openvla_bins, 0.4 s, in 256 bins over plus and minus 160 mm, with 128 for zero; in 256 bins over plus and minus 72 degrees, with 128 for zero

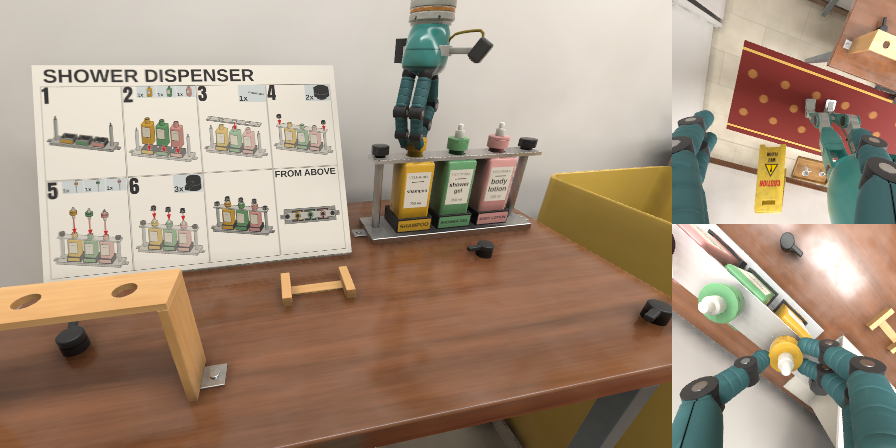R 127 -138 482, 0 89 46, -54 39 -75, 24, tips 0 -21 145, 12 21 146, -12 20 146. L -445 -54 -89, 0 89 46, 89 -21 40, 126, tips 0 75 145, 12 -74 147, -12 -74 147. Base. Head -27 27. Camera 263, 0 -89 -45

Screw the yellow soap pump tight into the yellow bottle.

128 128 128 128 203 166 20 128 128 128 128 128 128 128 128 128 128 128 128 128 128 128 255 128 128 128 128 128 128 128 128 128 128 128 128 128 128
